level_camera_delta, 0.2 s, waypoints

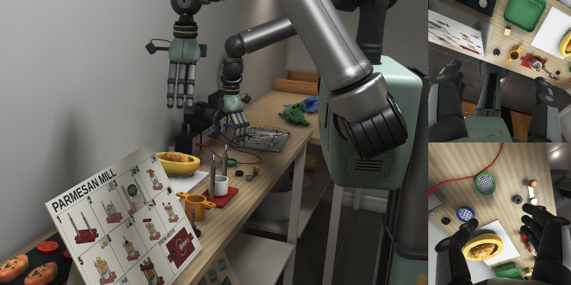R 76 563 1869, 0 100 -2, 72 -1 -69, 79, tips 0 -49 145, 23 48 146, 0 48 147, -23 47 146. L -61 321 1389, 0 100 0, 7 0 100, 126, tips 0 76 145, 23 -74 147, 0 -74 147, -23 -74 147. Base. Camera 697, 1 30 95, 100 -5 0

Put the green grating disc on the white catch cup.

R509558562500506498501t500500500i500500500m500500500r500500500 L500500499500500500500 B500499500
